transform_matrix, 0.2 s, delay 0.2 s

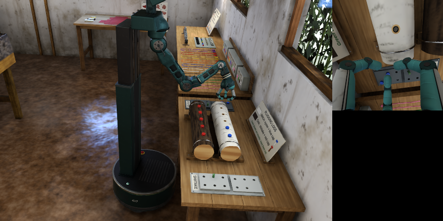R 548 81 157, 0 0 -100, -87 50 -1, 31, tips 0 -24 137, 20 12 137, -21 12 137. Base. Camera 475 -1667 1063, -16 84 -51, 98 22 5
matrix: -0.495 -0.869 0.005 0.548 -0.869 0.495 -0.003 0.081 0.000 -0.005 -1.000 0.157; gripper: 0.031; thumb: 0.000 -0.024 0.137; index: 0.020 0.012 0.137; middle: -0.021 0.012 0.137
base: 0.000 0.000 0.000

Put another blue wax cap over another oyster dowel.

matrix: -0.387 -0.922 0.003 0.543 -0.922 0.387 0.001 0.182 -0.003 -0.003 -1.000 0.152
